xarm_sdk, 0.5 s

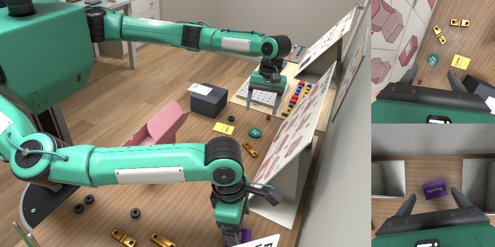R 867 -138 72, 30 5 -95, 16 -99 0, 93. L 772 292 109, 4 -15 -99, -97 -23 0, 78. Base. Camera 908 -480 632, -38 68 -63, 86 50 2
right.set_servo_cartesian([866.8, -138.0, 72.2, -180.0, -17.5, 9.3])
right.set_gripper_position(717)
left.set_servo_cartesian([771.7, 291.6, 108.9, -179.9, -9.0, -77.0])
left.set_gripper_position(601)
base.move(0.0, 0.0, 0.0)

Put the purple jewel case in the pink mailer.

right.set_servo_cartesian([877.6, -142.1, 16.2, -180.0, -17.6, 10.2])
right.set_gripper_position(531)
left.set_servo_cartesian([772.4, 291.9, 108.0, -180.0, -9.0, -77.0])
base.move(0.1, 0.0, 0.0)
